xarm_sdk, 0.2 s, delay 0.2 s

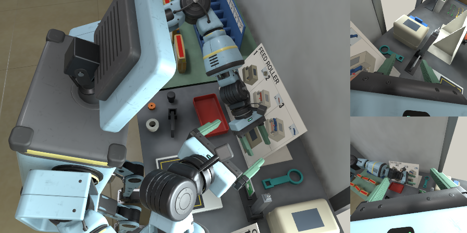R 427 -150 1328, 64 65 -41, 69 -72 -5, 110. L 576 16 976, 45 -64 -62, -82 -58 0, 66. Base. Camera 313 -422 1875, -2 52 -85, 100 3 -1
right.set_servo_cartesian([426.8, -149.7, 1327.7, -173.5, -65.9, 38.0])
right.set_gripper_position(850)
left.set_servo_cartesian([576.4, 16.1, 976.1, -179.9, -51.9, -54.9])
left.set_gripper_position(511)
base.move(0.0, 0.0, 0.0)

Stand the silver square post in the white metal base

right.set_servo_cartesian([426.5, -150.2, 1327.9, -173.4, -65.9, 38.0])
left.set_servo_cartesian([576.6, -75.0, 946.4, -180.4, -51.4, -70.5])
base.move(-0.2, -0.1, 0.0)
